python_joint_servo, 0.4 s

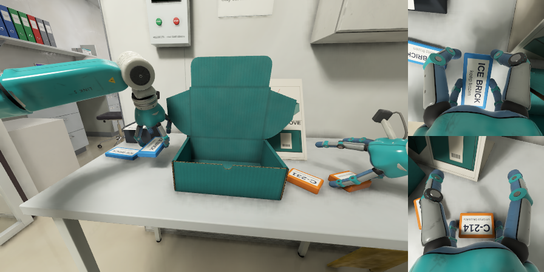R joints 13 47 -13 109 -137 49 -37, 539 -328 853, 76 29 -58, -13 -81 -58, 126, tips 0 -73 123, 72 0 123, 0 72 123, -72 0 123. L joints 59 37 -46 88 -134 88 11, 593 205 882, 41 4 -91, 71 -64 29, 74, tips 0 42 123, 42 0 123, 0 -45 123, -45 0 123. Torso joints 419. Base. Head 6 21. Camera 169 9 1051, 93 9 -35, 10 -100 0
right.servo_j([0.223, 0.816, -0.228, 1.907, -2.391, 0.855, -0.645])
right.gripper.move(0.126)
right.move_thumb(0.000, -0.073, 0.123)
right.move_index(0.072, 0.000, 0.123)
right.move_middle(0.000, 0.072, 0.123)
right.move_ring(-0.072, 0.000, 0.123)
left.servo_j([1.026, 0.649, -0.812, 1.533, -2.342, 1.538, 0.188])
left.gripper.move(0.074)
left.move_thumb(0.000, 0.042, 0.123)
left.move_index(0.042, 0.000, 0.123)
left.move_middle(0.000, -0.045, 0.123)
left.move_ring(-0.045, 0.000, 0.123)
torso.move(0.419)
base.move(0.000, 0.000, 0.000)
head.move(0.097, 0.358)

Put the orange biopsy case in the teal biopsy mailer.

right.servo_j([0.210, 0.810, -0.233, 1.900, -2.396, 0.841, -0.650])
right.gripper.move(0.108)
right.move_thumb(0.000, -0.061, 0.123)
right.move_index(0.060, 0.000, 0.123)
right.move_middle(0.000, 0.060, 0.123)
right.move_ring(-0.060, 0.000, 0.123)
left.servo_j([1.044, 0.705, -0.780, 1.561, -2.280, 1.552, 0.121])
left.gripper.move(0.059)
left.move_middle(0.000, -0.023, 0.119)
left.move_ring(-0.025, 0.000, 0.119)
